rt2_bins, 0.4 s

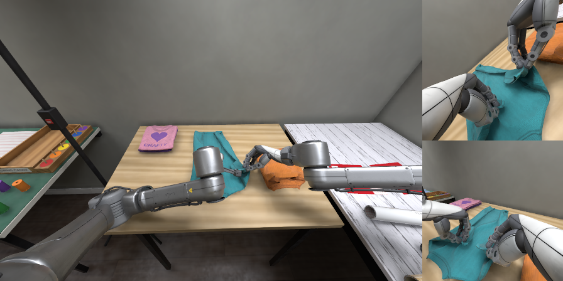R 532 -163 82, -11 56 -82, 96 26 5, 0, tips 18 46 133, 25 60 135, 7 59 134, -11 55 131. L 530 -38 47, 3 0 -100, -98 18 -3, 0, tips 18 -46 132, 25 -60 135, 7 -59 134, -11 -57 132. Base. Camera 140 -4 561, 76 -2 -65, -3 -100 0

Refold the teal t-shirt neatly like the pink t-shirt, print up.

0 128 128 128 128 128 128 255 128 128 128 128 128 128 128 128 128 128 128 128 127 116 115 128 133 116 255 128 128 128 128 128 128 128 128 128 128 128 128 128 128 128
